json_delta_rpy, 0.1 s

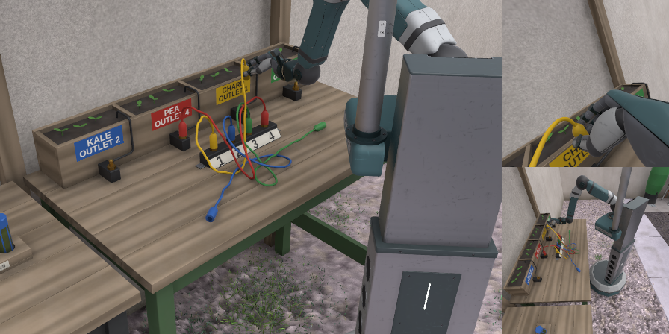R 530 466 1036, 16 89 -43, 98 -12 13, 15, tips 12 27 124, 21 57 126, 1 57 125. Base. Camera -1224 363 1783, 85 4 -53, 6 -100 1

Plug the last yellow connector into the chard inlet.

{"arm": {"position": {"x": 1.2, "y": 2.3, "z": -0.3}, "rotation": {"roll": 1.4, "pitch": 0.3, "yaw": -0.2}, "grip": 0.01}}
